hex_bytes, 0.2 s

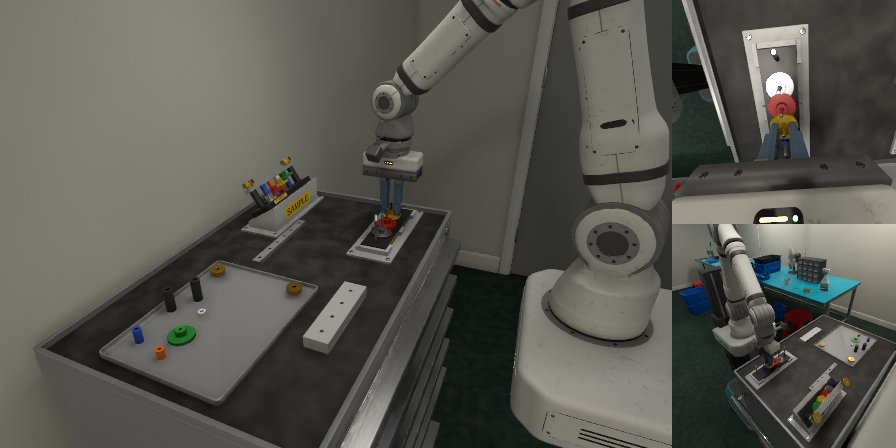R 105 404 858, 0 100 0, -91 0 42, 13. Base. Camera 457, -1 46 89, 100 2 0

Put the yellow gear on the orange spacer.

800801807800800800C4C800800800
